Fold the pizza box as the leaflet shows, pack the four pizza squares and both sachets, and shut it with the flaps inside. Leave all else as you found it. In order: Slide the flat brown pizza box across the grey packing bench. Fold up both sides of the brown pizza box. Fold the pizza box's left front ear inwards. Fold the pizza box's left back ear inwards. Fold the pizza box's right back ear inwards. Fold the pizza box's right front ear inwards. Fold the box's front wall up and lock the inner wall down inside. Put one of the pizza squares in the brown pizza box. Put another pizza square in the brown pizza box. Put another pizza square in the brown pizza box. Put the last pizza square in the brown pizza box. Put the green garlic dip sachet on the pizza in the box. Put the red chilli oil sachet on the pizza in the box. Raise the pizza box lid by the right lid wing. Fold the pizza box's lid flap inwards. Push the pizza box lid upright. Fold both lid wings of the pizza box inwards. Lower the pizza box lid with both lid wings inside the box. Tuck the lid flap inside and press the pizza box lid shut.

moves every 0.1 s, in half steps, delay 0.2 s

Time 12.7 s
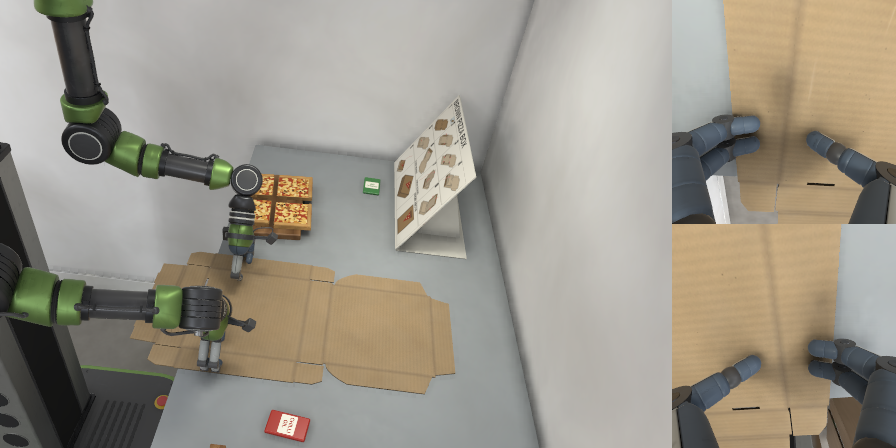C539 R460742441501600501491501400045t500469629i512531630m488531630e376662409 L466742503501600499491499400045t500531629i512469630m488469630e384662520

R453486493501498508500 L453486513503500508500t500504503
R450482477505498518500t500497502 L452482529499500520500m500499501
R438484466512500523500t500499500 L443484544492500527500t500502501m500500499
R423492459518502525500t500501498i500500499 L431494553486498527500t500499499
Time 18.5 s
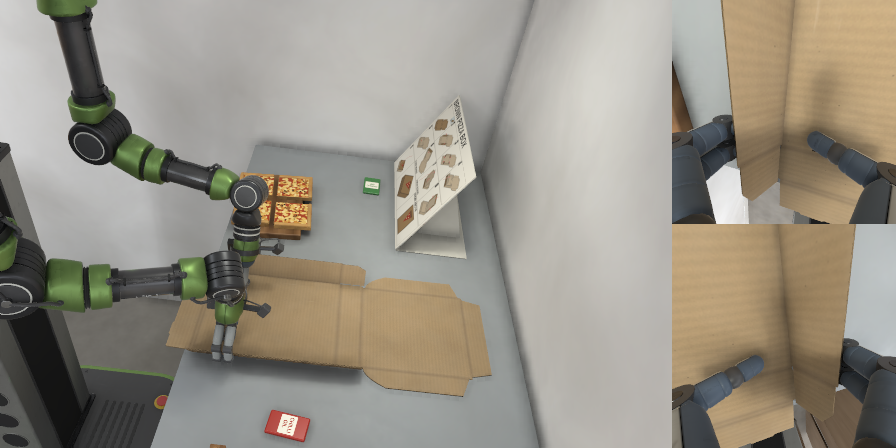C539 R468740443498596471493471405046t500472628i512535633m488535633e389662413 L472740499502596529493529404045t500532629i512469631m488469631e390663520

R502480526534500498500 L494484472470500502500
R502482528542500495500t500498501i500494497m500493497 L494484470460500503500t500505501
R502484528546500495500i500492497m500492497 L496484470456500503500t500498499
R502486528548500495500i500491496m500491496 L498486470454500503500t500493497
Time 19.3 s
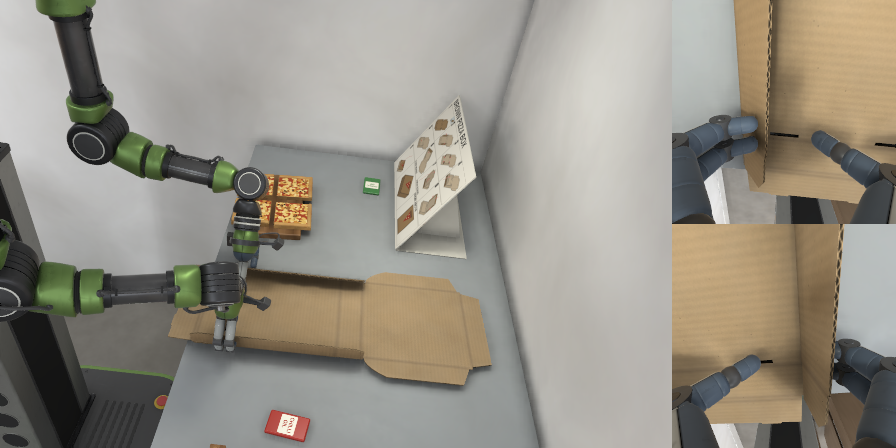C539 R468736451500600506493506400049t500468630i512535631m488535631e385663411 L472736491499600494493494400051t500534630i512466629m488466630e389663520

R504506526534500496500m500489497 L494514472464500502500i500510499
R502512522526500498500i500490498m500489498 L494522474472500502500i500509500m500509500
R501520520518500499500 L494528474480500501500i500509501m500509501
R502526522i500490500m500489500 L494534472486502503500i500510502m500510502
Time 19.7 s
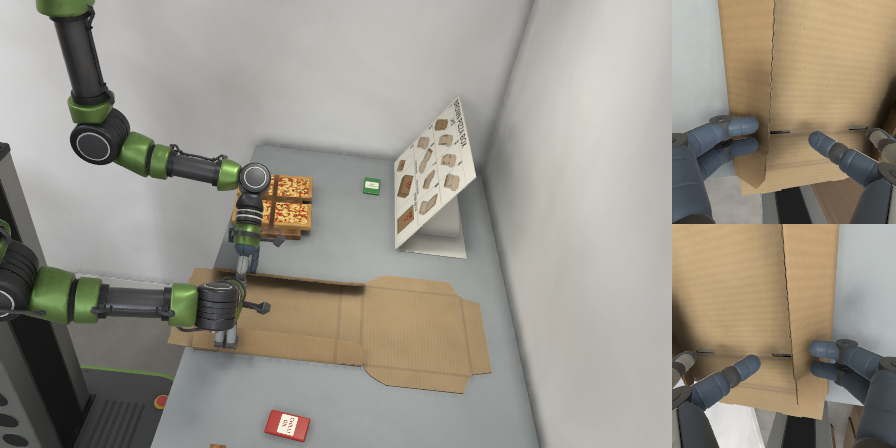C539 R469736454502596526493527404048t500468630i512533629m488533629e385662411 L472735488499597474493474404049t500533629i512467628m488467628e391662520

R502532522510500499500m500488500 L494538472i500511503m500511503
R502532522i500489502m500487501 L494540472i500511504m500512504
R506502500500500502500i500488503m500486502 L506504500500500500500i500512505m500512505
Ri500488504m500486504 L506502500i500512506m500513506
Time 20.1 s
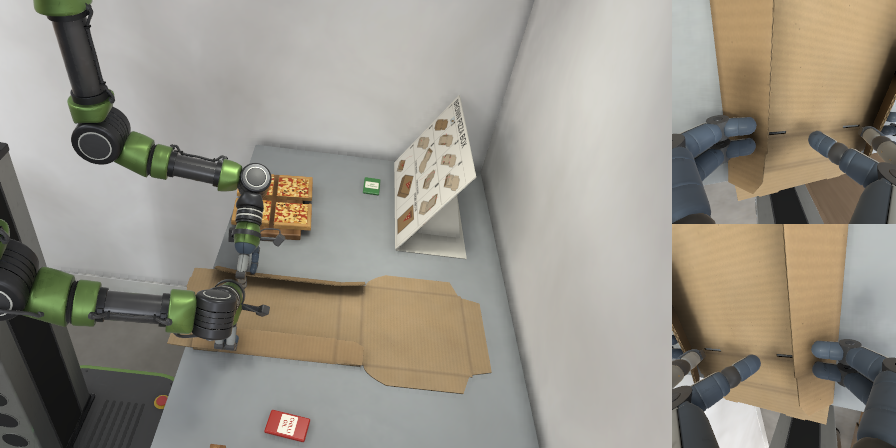C539 R469736455503595530493530405049t500468630i512534627m488535627e386662411 L472736487499595470493470405050t500533629i512466626m488466626e392662520

Ri500488504m500486504
Ri500492502m500490502 Li500507503m500508503
Ri500494502m500492501
Ri500496501m500494501 Li500504501
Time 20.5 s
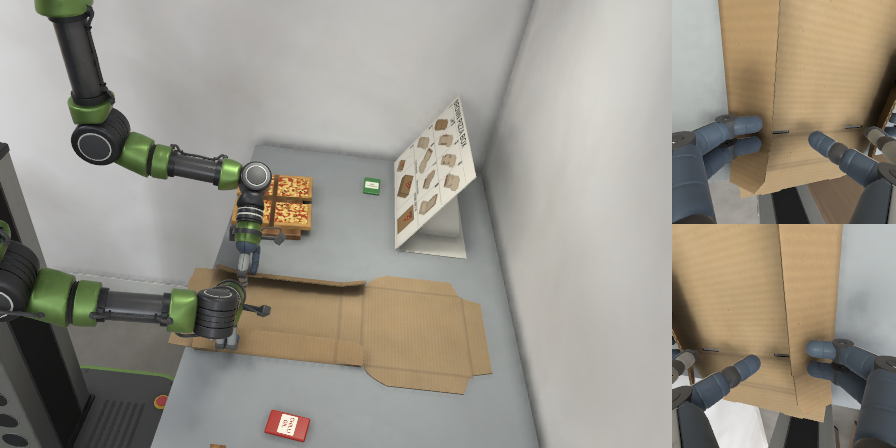C539 R469736454502596528493528404043t500468630i512528630m488528630e385663411 L472735488499596472493472404044t500533629i512472631m488471631e391663520

Ri500497501m500495501 Li500503501m500505501
hold
Ri500498501m500496500 Li500502500m500504500
Ri500499501m500497500 Li500501500m500503500
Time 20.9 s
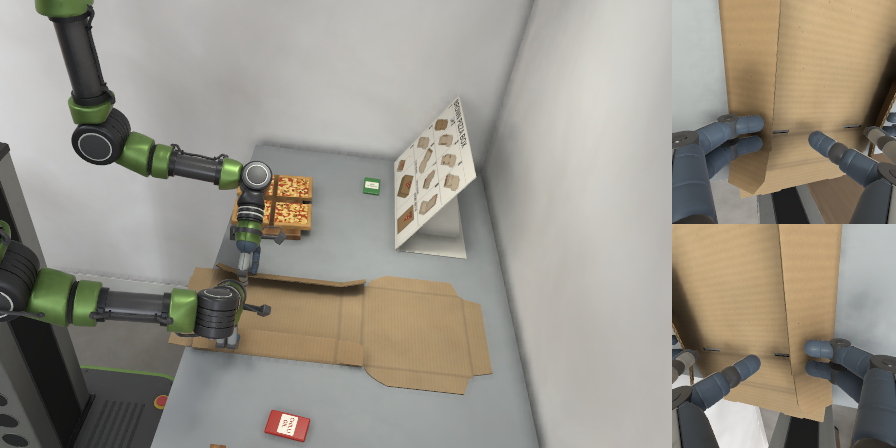C539 R469735454502596529493529405043t500468630i512528631m488528631e385663411 L472735488499596472493472404044t500533629i512472632m488471632e391663520

hold
Ri500500501m500498500 Li500500501m500503501
Lm500503501
Ri500500501 Li500500501m500502501
